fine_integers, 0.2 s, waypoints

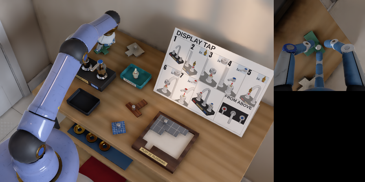R 715 202 37, 15 40 -90, 97 14 22, 28, tips 0 -22 146, 19 11 146, -19 11 147. Base. Camera -199 -572 1212, 51 32 -79, 53 -85 0
71528,20203,3735,-18702,-22534,-6240,2775,0,-2177,14650,1884,1080,14646,-1920,1105,14662,0,0,0

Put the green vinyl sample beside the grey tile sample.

71544,20207,2871,-18703,-22532,-6239,2004,0,-1809,14650,1483,879,14548,-1522,906,14562,15,-25,-1
